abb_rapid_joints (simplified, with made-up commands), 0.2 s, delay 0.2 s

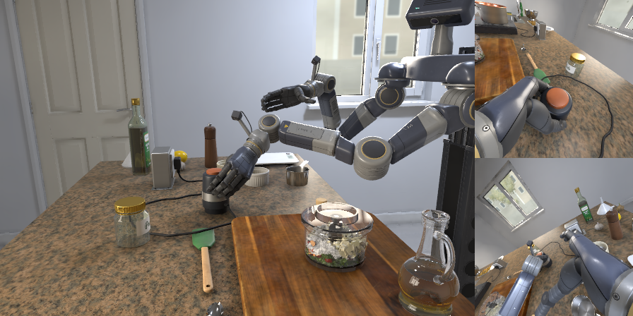R joints 32 50 -38 119 43 -74 88, 518 -53 274, 29 89 -34, 95 -31 0, 96, tips 15 -36 106, 21 130 107, 4 130 108, -12 131 105, -30 124 85. L joints 5 68 -53 47 -4 -78 130, 772 177 81, 70 -10 -70, -15 -99 0, 67, tips 16 -9 125, 20 -94 127, 4 -88 125, -12 -90 122, -28 -92 108. Torso joints 569. Camera 777 1154 403, -7 -97 -25, -100 8 -2
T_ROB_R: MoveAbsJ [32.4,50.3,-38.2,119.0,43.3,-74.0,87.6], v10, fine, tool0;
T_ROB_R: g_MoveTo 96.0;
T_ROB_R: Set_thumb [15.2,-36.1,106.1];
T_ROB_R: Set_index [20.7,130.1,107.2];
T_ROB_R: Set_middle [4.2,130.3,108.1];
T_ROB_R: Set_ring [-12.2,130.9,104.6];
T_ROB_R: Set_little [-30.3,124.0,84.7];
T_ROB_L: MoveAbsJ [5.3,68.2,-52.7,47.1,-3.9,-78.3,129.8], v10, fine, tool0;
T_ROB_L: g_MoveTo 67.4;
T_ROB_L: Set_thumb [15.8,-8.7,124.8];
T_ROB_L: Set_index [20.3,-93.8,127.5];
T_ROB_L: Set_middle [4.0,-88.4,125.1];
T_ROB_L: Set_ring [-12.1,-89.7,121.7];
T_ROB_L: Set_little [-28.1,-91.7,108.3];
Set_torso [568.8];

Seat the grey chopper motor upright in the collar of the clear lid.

T_ROB_R: MoveAbsJ [32.4,50.3,-38.2,119.3,43.3,-74.3,87.8], v10, fine, tool0;
T_ROB_R: Set_thumb [15.3,-36.2,105.9];
T_ROB_R: Set_index [20.6,129.2,107.1];
T_ROB_R: Set_middle [3.8,130.1,108.2];
T_ROB_R: Set_ring [-12.1,131.0,104.5];
T_ROB_R: Set_little [-30.3,125.0,84.2];
T_ROB_L: MoveAbsJ [7.1,69.1,-52.6,51.9,-2.5,-81.3,127.3], v150, fine, tool0;
T_ROB_L: g_MoveTo 52.6;
T_ROB_L: Set_thumb [15.9,-50.7,113.8];
T_ROB_L: Set_index [21.2,-79.8,128.5];
T_ROB_L: Set_middle [4.2,-73.7,123.0];
T_ROB_L: Set_ring [-12.1,-89.5,121.7];
T_ROB_L: Set_little [-28.0,-92.2,108.2];
